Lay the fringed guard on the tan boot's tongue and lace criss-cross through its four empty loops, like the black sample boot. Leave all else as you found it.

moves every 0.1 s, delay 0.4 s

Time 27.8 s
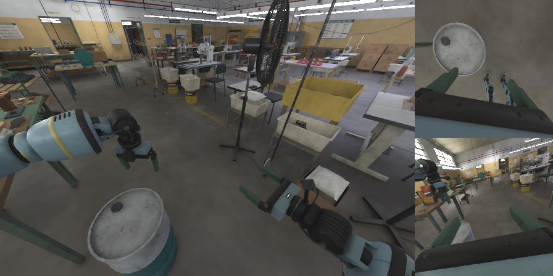C537 R539599327436509576576500565110e623607227 L437608345500600501600500492110e382551290

B526470539
B527469540
B528468540
B528467541
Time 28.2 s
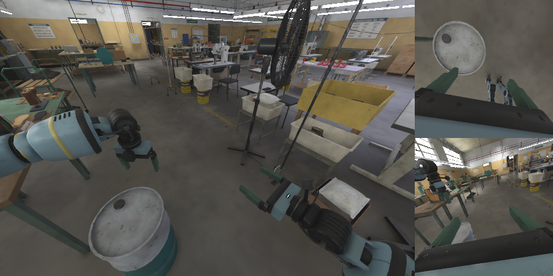C537 R539599327436509576576500565110e623607226 L437608345500600501600500492110e382551290

B529466543
B530464545
B532463546
B532463547
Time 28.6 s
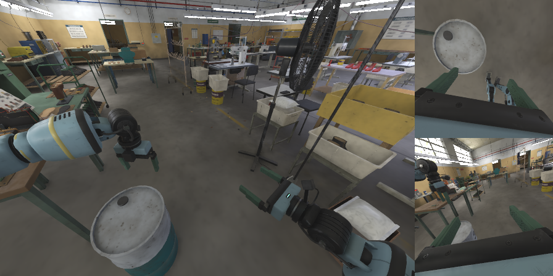C537 R539599327436509576576500565110e623607227 L437608345500600501600500492110e382551290

B533463548
B533463548
B533462549
B534461549
